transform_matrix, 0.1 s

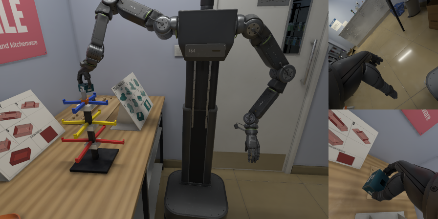R 168 -630 1093, 0 0 -100, -38 -93 -1, 52, tips 14 6 105, 18 70 105, 4 70 106, -8 34 55, -18 33 50. L 167 268 713, 0 0 -100, -100 0 0, 81, tips 13 10 103, 18 -89 104, 3 -90 105, -11 -90 102, -24 -88 86. Base. Camera 1130 -48 1386, -91 -14 -39, -15 99 -2
right matrix: 0.925 -0.380 0.004 0.168 -0.380 -0.925 0.004 -0.630 0.002 -0.005 -1.000 1.093; gripper: 0.052; thumb: 0.014 0.006 0.105; index: 0.018 0.070 0.105; middle: 0.004 0.070 0.106; ring: -0.008 0.034 0.055; little: -0.018 0.033 0.050
left matrix: 0.000 -1.000 0.005 0.167 -1.000 0.000 -0.001 0.268 0.001 -0.005 -1.000 0.713; gripper: 0.081; thumb: 0.013 0.010 0.103; index: 0.018 -0.089 0.104; middle: 0.003 -0.090 0.105; ring: -0.011 -0.090 0.102; little: -0.024 -0.088 0.086
base: 0.000 0.000 0.000

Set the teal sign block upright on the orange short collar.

right matrix: 0.925 -0.379 -0.003 0.177 -0.379 -0.925 0.005 -0.631 -0.005 -0.003 -1.000 1.091; gripper: 0.037; thumb: 0.014 0.016 0.104; index: 0.018 0.065 0.104; middle: 0.004 0.066 0.105; ring: -0.008 0.034 0.056
left matrix: 0.000 -1.000 -0.002 0.172 -1.000 0.000 0.000 0.267 0.000 0.002 -1.000 0.712
base: 0.045 -0.002 0.030
